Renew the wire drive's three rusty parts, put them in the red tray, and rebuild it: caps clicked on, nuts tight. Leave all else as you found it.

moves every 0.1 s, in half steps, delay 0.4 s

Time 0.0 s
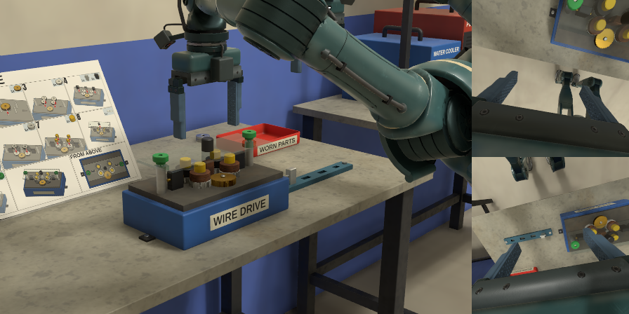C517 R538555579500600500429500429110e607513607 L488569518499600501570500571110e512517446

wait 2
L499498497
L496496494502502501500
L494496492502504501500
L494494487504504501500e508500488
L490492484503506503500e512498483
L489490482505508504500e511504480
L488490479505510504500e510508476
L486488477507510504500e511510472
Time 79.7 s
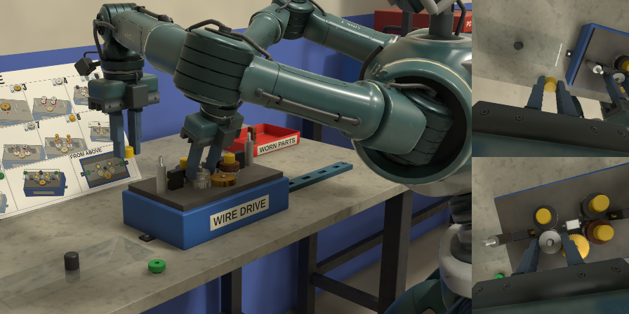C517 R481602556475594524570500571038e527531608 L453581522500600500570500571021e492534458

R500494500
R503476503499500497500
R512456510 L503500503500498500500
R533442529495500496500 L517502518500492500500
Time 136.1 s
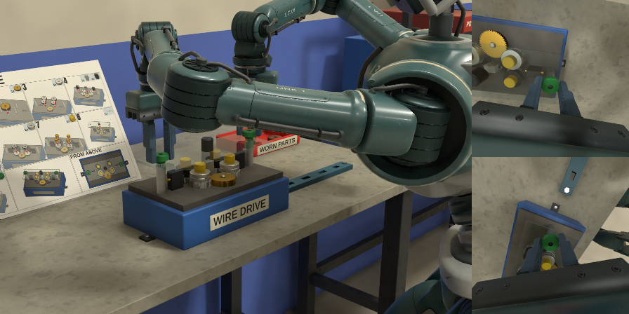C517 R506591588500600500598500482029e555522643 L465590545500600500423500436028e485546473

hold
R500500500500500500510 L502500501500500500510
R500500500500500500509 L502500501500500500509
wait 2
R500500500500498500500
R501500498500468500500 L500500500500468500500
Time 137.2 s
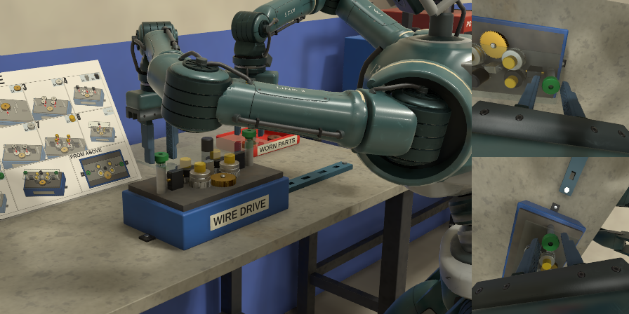C517 R506591588500600500599500485038e554522643 L465590545500600500425500434037e485546473

R500500500500382500500 L500502500498382499500
R500500500500382500500 L500500500497382501500e503490499
R500500500500384500500 L500500500499382502500
R500500500500384500500 L500500500499382502500e503488497
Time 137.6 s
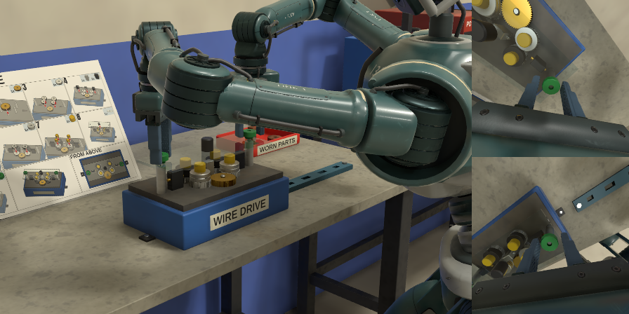C517 R506591588500600500579500562038e553528646 L465590545500600501496501400037e486545473

R500500500500382500500 L500500500500382500500
R500500500500382500500e497514503 L500498500500382500500e504486501
R498500499499382502500 L500500500500382500500
R501500498500382500500 L500500500499384502500
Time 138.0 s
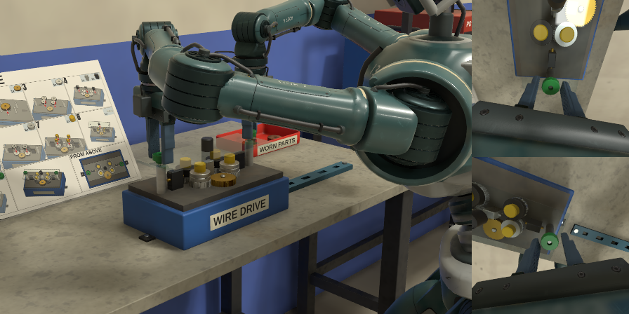C517 R506591588500600500501500600038e551533647 L465591545500600500576500435037e486543473

R500500500500384500500 L500500500499384502500e504484501
R500500500500382500500 L500500500500382500500
R500500500500382500500e496512501 L500500500500382500500
R501500498500382500500 L500500500500382500500
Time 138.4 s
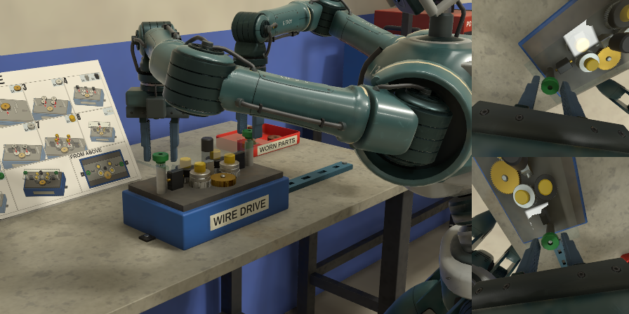C517 R506591588500600500423500563038e551537648 L465590545500600500598500519037e487540474

R500500500500382500500 L500500500499382502500e504484499
R500500500500384500500 L500500500499382502500
R500500500500384500500 L500500500500384500500
R500500500500382500500e497510501 L500500500500384500500e506484500
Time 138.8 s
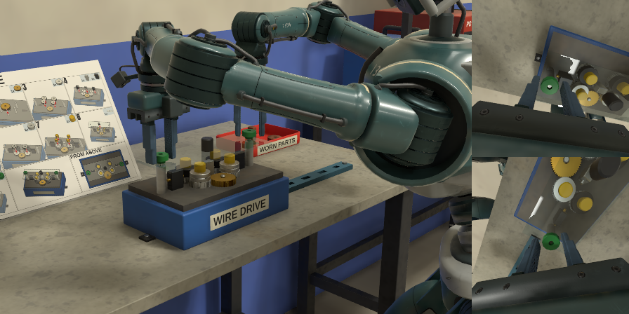C517 R506591588500600500402500479038e550540648 L465591545500600500547500588037e487537474

R500500500499382502500 L500500500499382502500
R500500500501382503500 L500498500499382502500
R500502500502384501479 L500500500500384500480e508482501
R501500498501414498500 L498500499500414500500
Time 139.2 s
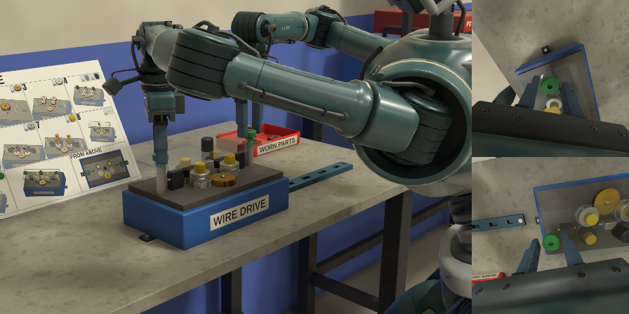C517 R506591588501600500455500411038e549544649 L465591545500600500461500592037e488534474

R500500500500460500500 L500500500500460500500
L500500500
hold
R501500498500532500500e501488498 L500500500502532501500
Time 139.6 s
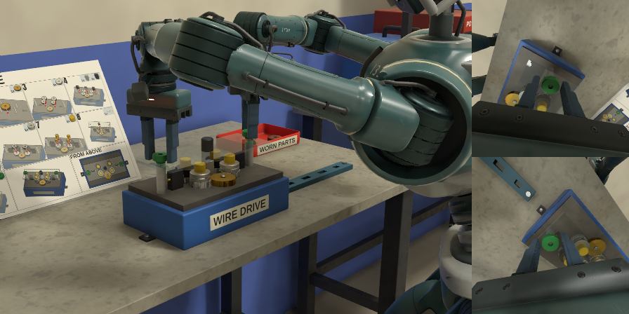C517 R506591588500600500538500408030e548547649 L465591545501600500405501530031e490531475

R501500498500580500500 L500500500502580501500
R501500498500610500500 L500500500500610500500
R500500500498616499500 L500500500500616500500e496512499
R500500500498618499500 L500500500501618498500
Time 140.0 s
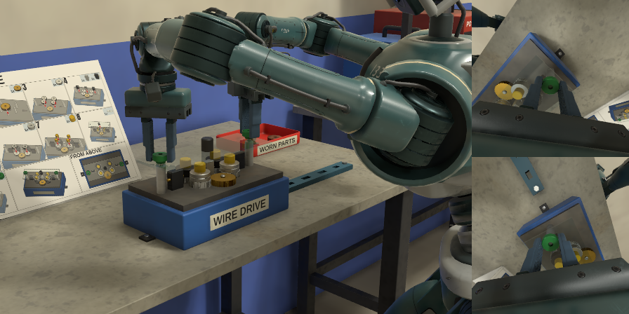C517 R506591588500600500544500410028e548546649 L465591545501600500403501524029e489531475

R500500500500618500500e504482499 L500500500501618498500
R500500500500618500500 L500500500501618498500
R499500502498618499500 L500500500501618498500e496514499
R501500503498618499500 L499500502501616498500
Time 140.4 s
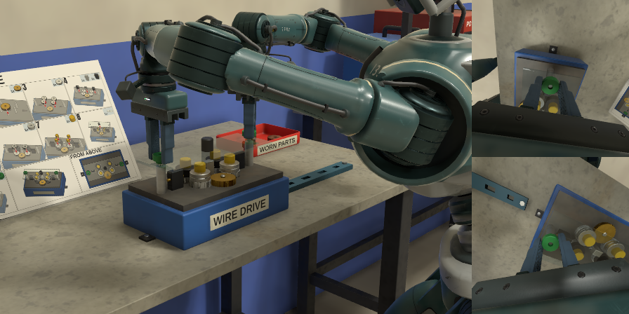C517 R506591588500600500466500406028e548544648 L465591545500600499450500587029e488534474

R501500503500618500500e508480501 L499500502501616498500
R501500503500618500500 L499500502501618498500
R501500503500618500500 L501500503501618498500e497508501
R503500503501618498500 L501500503501618498500
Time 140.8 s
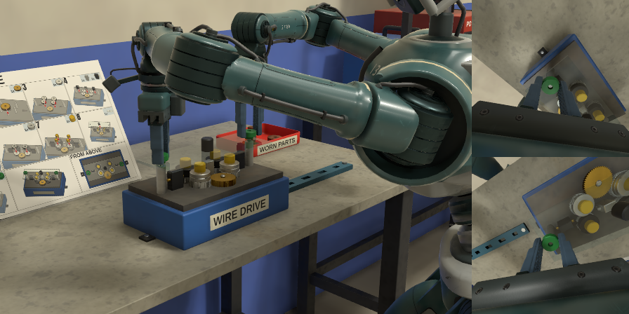C517 R506591587500600500405500468028e549541648 L465591545500600500537500593029e487538474

R503500503501618498500 L501500503501618498500
R504500501501618498500e506478496 L501500503501618498500e498512499
R504500501501618498500 L501500503501618496500
R506500502499618497500 L501500503501618496500
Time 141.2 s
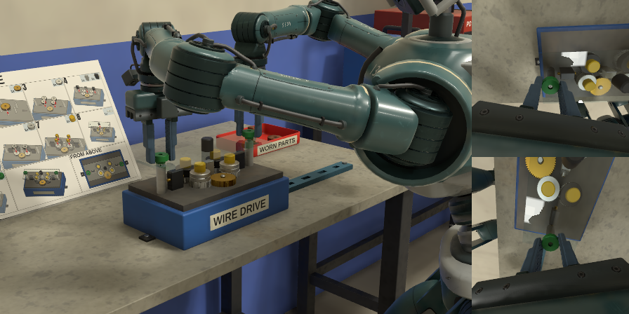C517 R506591587500600500416500554028e551537648 L465591545499600499595501530029e487540473

R506500502498618499500 L501500503501618498500e497508501
R506500502498616499500 L501500503501618498500
R504500499499616497500 L501500503499618497500
R504500499499618497500e507474492 L501500503499618497500e499506504
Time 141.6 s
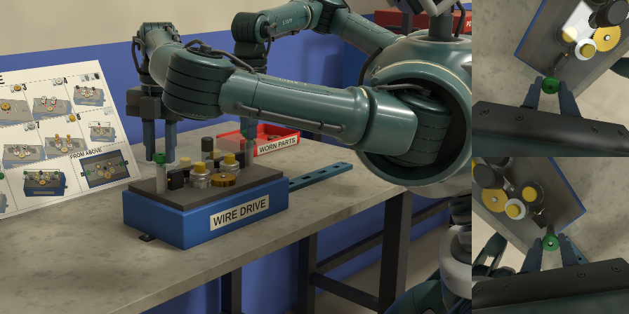C517 R505591587499600500490500600028e552532647 L465591545499600500583500444029e486543473

R504500499498618499500 L501500503501618498500
R504502499498618499500 L501500503501618498500
R504502499498616499500 L501500503501618498500e499506504
R503502499498586499500 L501500503500588500500
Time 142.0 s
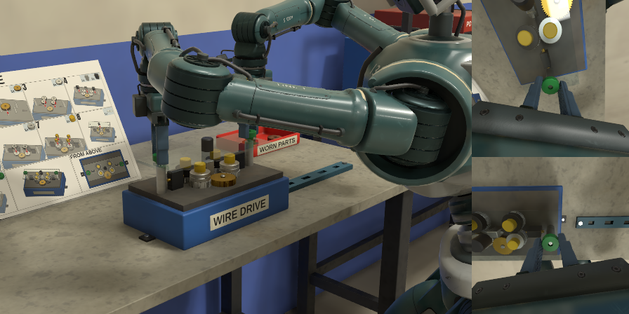C517 R506591588499600500571500570028e553527645 L465591545500600500508500400029e486545473

R503500499500540500500 L501500503500538500500
hold
hold
R503500499500498500510 L501500503500500500510
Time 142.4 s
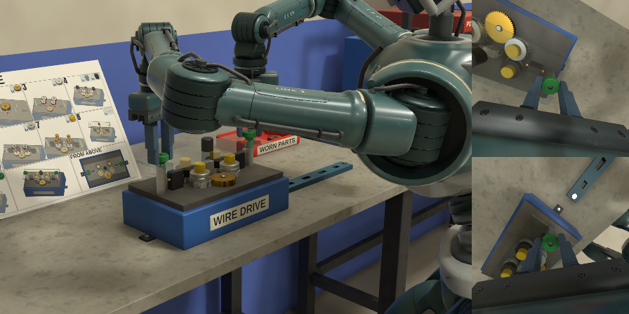C517 R506592588500600500600500492028e554523644 L465591545500600500429500429029e485547474

R503500499500498500509 L501500503500500500509
hold
hold
hold
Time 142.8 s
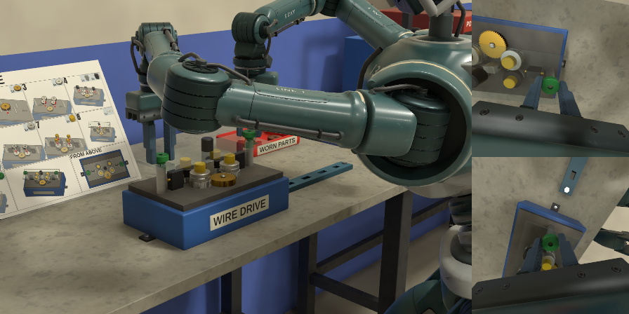C517 R506592588500600500598500482029e554523644 L465591545500600500423500436029e485547474

R500500500500468500500 L500500500500470500500
R500500500500420500500e496514507 L500500500500422500500
R500502500500392500500 L500500500500390500500
R500502500500384500500 L501500498499382502500e503486499
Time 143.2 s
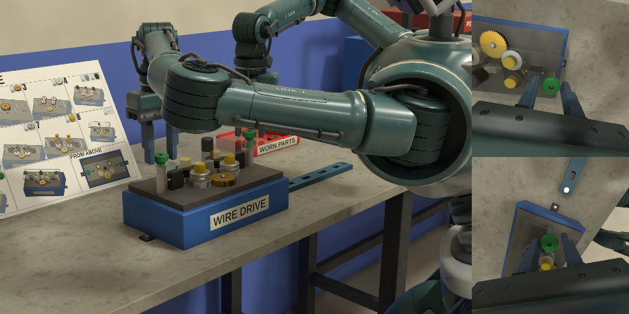C517 R506592588500600500598500482037e554523644 L465591545500600500423500436038e485547474

R500500500500382500500 L501500498499382502500
R500498500500382500500e496518507 L500498500500382500500
R500500500500384500500 L500500500500384500500
R500500500500384500500 L500500500499384502500
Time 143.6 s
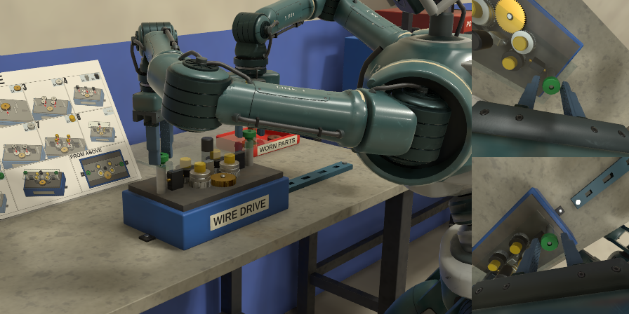C517 R506592588500600500585500552037e553527645 L465591545500600500485500401038e486545474

R500500500502382501500 L500500500499382502500e502490501
R498500499499382502500 L500500500500382500500
R500500500500382500500e497514503 L500500500500382500500e504486501
R500500500500384500500 L500500500500384500500
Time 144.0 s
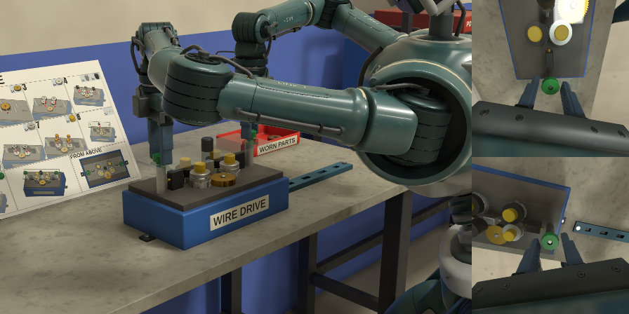C517 R506592588500600500513500599037e552532647 L465591545500600500568500427038e486544473

R500500500500382500500 L500500500499384502500
R500500500500382500500 L500502500499382502500e504484501
R500502500500382500500 L500500500500382500500
R500500500500382500500e497508501 L500498500500382500500
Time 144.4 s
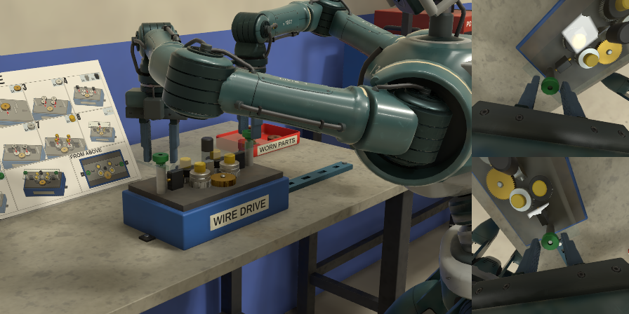C517 R506592588500600500430500572037e551536648 L465591545500600500600500507038e486541473

R500500500500384500500 L500500500500382500500
R500500500499384502500 L500500500499382502500e504486501
R500500500500382500500 L500500500499382502500
R500500500502382501500 L500500500500384500500e506482502
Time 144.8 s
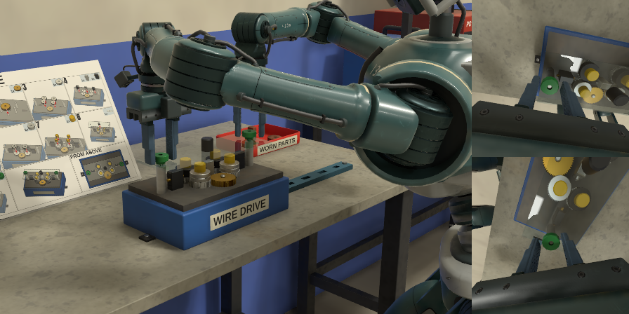C517 R506592588500600500401500490037e550540648 L465591545500600500556500583038e487538474

R501500498502382501500 L500500500500384500500
R500500500500382500500e497512501 L500500500499382502500
R500500500500382500500 L500500500499382502500
R500500500500384500480 L500500500502382501479e506482500
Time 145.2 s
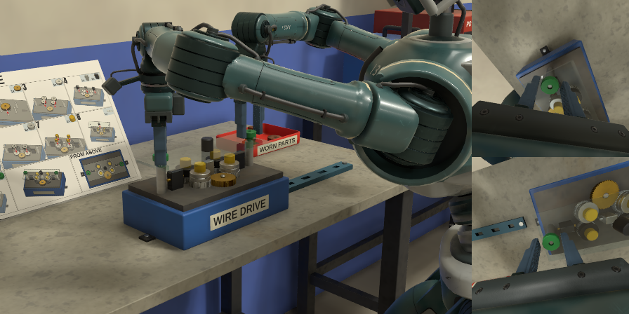C517 R506592588500600500445500416037e549543649 L465591545500600500471500596038e488535474

R500500500500414500500 L500500500500414500500
R500500500500462500500 L500498500500462500500
R501500498500490500500
R501500498500500500500
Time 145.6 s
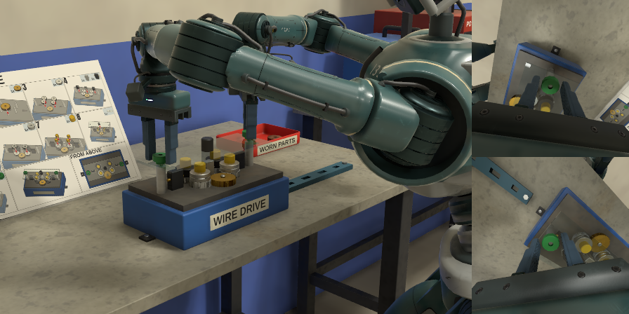C517 R506592588500600500531500405034e548546649 L465591545500600500407500537038e489532474

R501500498500530500500 L500500500500530500500
R501500498500572500500e503486499 L500500500500572500500
R501500498500600500500 L500500500500598500500
R500500500500608500500 L500500500500608500500e495514496
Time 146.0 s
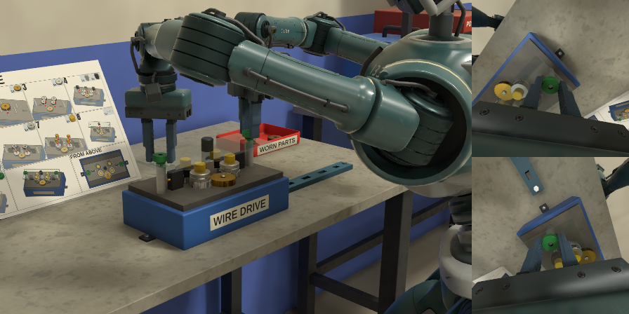C517 R506592588500600500547500412028e548547649 L465591545501600500402501521029e489531475

R500500500500608500500 L500500500501608498500
R500500500500608500500 L500500500501608498500
R500500500500608500500 L500500500501608498500e498508499
R499502502498608499500 L500500500501606498500
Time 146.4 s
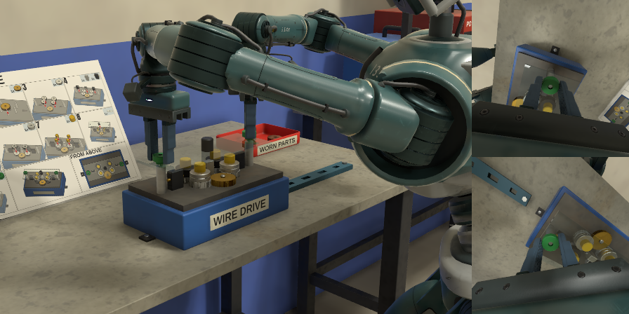C517 R506592588500600500482500402028e548544649 L465591545500600500436500577029e488534474

R499502502498608499500e506482500 L499500502501606498500
R501502503500606500500 L499500502501608498500
R501502503500608500500 L499500502501608498500
R501502503500608500500 L499500502501608498500e498510499
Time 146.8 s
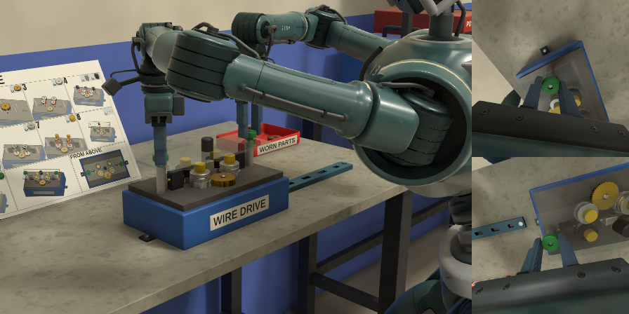C517 R506592587500600500416500446028e549542648 L465591545500600500512500599029e488536474

R501502503500608500500 L499500502501608498500
R503502503500608500500 L501500503501608498500
R503502503500608500500e507480498 L501500503501608498500e498510499
R504502501500608500500 L501500503501608498500
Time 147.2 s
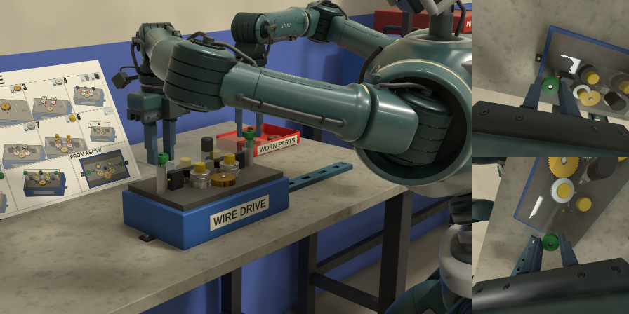C517 R506592587500600500403500524028e550539648 L465591545500600500581500559029e487539473

R504502501500608500500 L501500503501606498500
R504502501500608500500 L501500503501608496500e497508501
R506502502498606499500 L501500503499608496500
R506502502498606499500 L501500503499606497500
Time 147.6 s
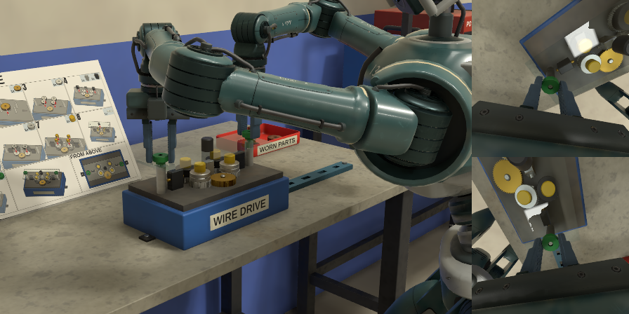C517 R505592587500600500452500587028e551535647 L465591545499600500598501481029e486542473

R506502500499580497500e506484496 L503500503501580498500
R504502499499534497500 L503500503501536498500
hold
R504502499499502497500
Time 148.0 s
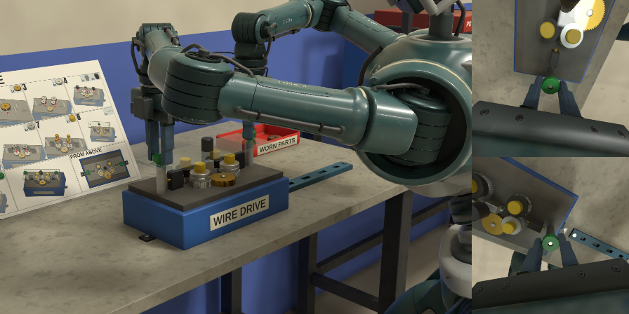C517 R505592588499600500531500595028e552532647 L465591545499600500553501415029e486544473

hold
hold
R504502499499518497500 L503500503498508499500
R504502499499544497500 L503500503499520497500
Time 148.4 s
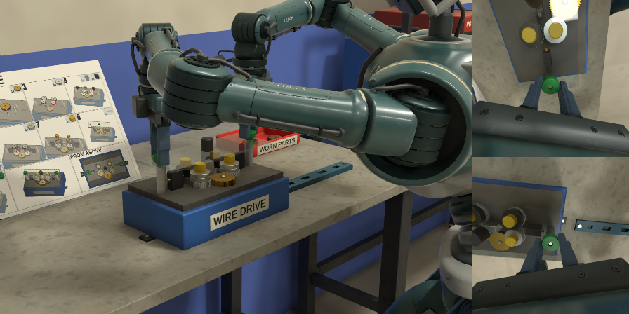C517 R505592588499600500545500589028e552530646 L465591545499600500540501408029e486545473

R504502499498560499500 L503500503501528498500e500498500
R504502499498566499500 L503500503500530500500
R504502499499568497500 L503500503500530500500
R504502499501570498500 L503500503501532498500
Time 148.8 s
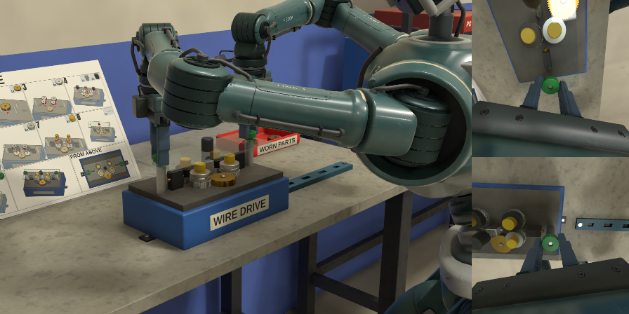C517 R505592588499600500558500581028e552529646 L465591545500600500533500406029e486545473

R502502501500570500500 L503500503501532498500
R501502503500568500500 L501500503500532500500
R501502504501550498500 L499500502500524500500
R503502503501524498500
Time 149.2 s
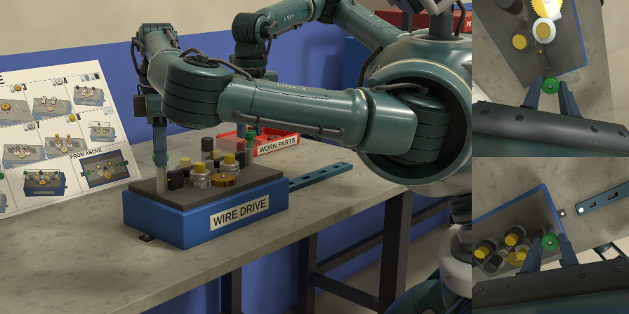C517 R506592587500600500590500544030e553527645 L465591545500600500512500401029e485545473

L501500503
hold
hold
L501500503500518500500
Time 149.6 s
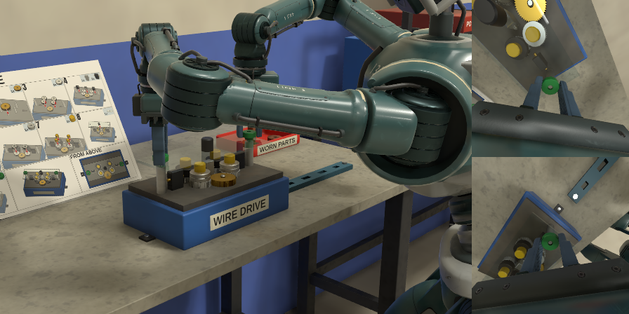C517 R506592587500600500599500512028e553525644 L465591545500600500496500400028e485546473

L501500503500544500500e502494501
Re503496499 L501500503500560500500
L501500503500566500500
L501500503500568500500
L501500503501568498500
